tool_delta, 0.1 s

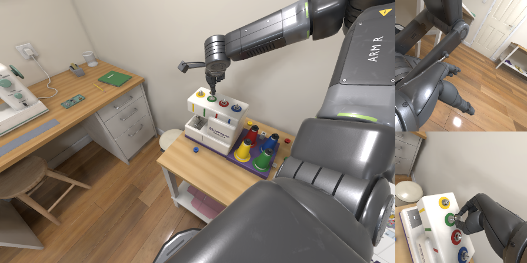R 67 378 546, 18 98 4, -9 -2 100, 3, tips 15 35 124, 16 61 125, 7 45 63, -10 43 56, -22 42 51. L -218 879 -345, 12 47 -88, -99 3 -12, 96, tips 15 12 123, 21 -106 124, 4 -106 125, -13 -107 122, -28 -104 102. Base. Head -37 49. Camera 1418, 1 76 65, 100 -1 0

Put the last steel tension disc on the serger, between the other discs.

R501500506500500500497t502515495i502486495m500500500r500500500l500500500 L500500500
